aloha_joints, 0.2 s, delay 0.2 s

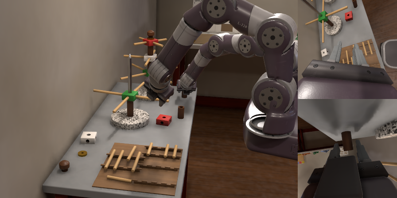R joints 27 84 6 55 -111 35 -41, 576 -590 43, 32 -76 -56, 92 39 -1, 49. L joints -2 6 50 92 81 40 6, 470 32 240, 30 -64 -70, -87 11 -47, 34. Torso joints 732. Base. Camera -26 1217 763, 38 -84 -38, -91 -41 1
[-0.037, 0.100, 0.878, 1.602, 1.419, 0.691, 0.101, 0.36, 0.479, 1.464, 0.105, 0.965, -1.931, 0.602, -0.713, 0.52, 0.732, 0.000, 0.000, 0.000]

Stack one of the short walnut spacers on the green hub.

[-0.037, 0.100, 0.878, 1.602, 1.419, 0.691, 0.102, 0.36, 0.494, 1.547, 0.055, 0.879, -1.881, 0.575, -0.792, 0.52, 0.732, 0.000, 0.000, 0.000]
